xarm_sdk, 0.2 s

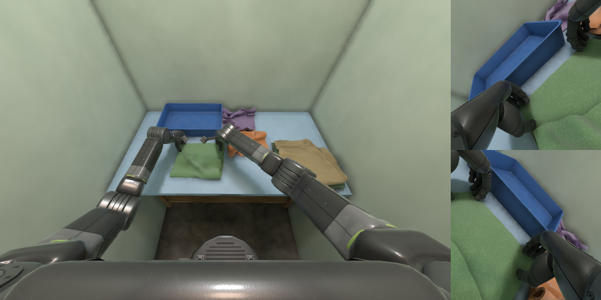R 603 35 17, 1 1 -100, 96 28 1, 35, tips 15 22 124, 21 72 125, 4 72 125, -13 73 122, -27 75 110. L 600 243 17, 0 0 -100, -99 17 0, 37, tips 15 -20 125, 21 -72 125, 4 -72 125, -13 -73 122, -27 -75 109. Base. Head 0 52. Camera 67 1 665, 62 0 -79, 0 -100 0
right.set_servo_cartesian([603.4, 34.9, 17.2, 179.6, -0.2, 106.2])
right.set_gripper_position(311)
right.move_thumb(14.7, 21.6, 124.3)
right.move_index(20.6, 71.6, 125.5)
right.move_middle(3.7, 71.8, 125.2)
right.move_ring(-12.5, 72.5, 121.6)
right.move_little(-27.5, 74.9, 109.5)
left.set_servo_cartesian([600.0, 243.0, 16.9, -179.8, 0.0, -99.9])
left.set_gripper_position(325)
left.move_thumb(14.7, -20.1, 124.5)
left.move_index(21.1, -71.7, 125.0)
left.move_middle(4.0, -71.9, 124.7)
left.move_ring(-12.6, -73.0, 121.8)
left.move_little(-27.3, -74.8, 109.5)
base.move(0.0, 0.0, 0.0)
head.move(0.0, 51.9)

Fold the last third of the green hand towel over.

right.set_servo_cartesian([603.2, 34.6, 17.3, 179.9, -0.1, 106.0])
right.set_gripper_position(313)
right.move_thumb(14.9, 21.8, 124.3)
right.move_index(20.7, 72.0, 125.6)
right.move_middle(3.8, 72.2, 125.4)
right.move_ring(-12.5, 72.6, 121.6)
right.move_little(-27.4, 75.1, 109.5)
left.set_servo_cartesian([599.4, 242.8, 17.8, -180.1, 0.0, -99.9])
left.set_gripper_position(321)
left.move_thumb(14.9, -20.9, 124.5)
left.move_index(21.4, -71.7, 125.1)
left.move_middle(4.0, -72.5, 125.0)
left.move_ring(-12.6, -73.1, 121.8)
left.move_little(-27.3, -75.0, 109.5)
base.move(0.0, 0.1, 0.0)
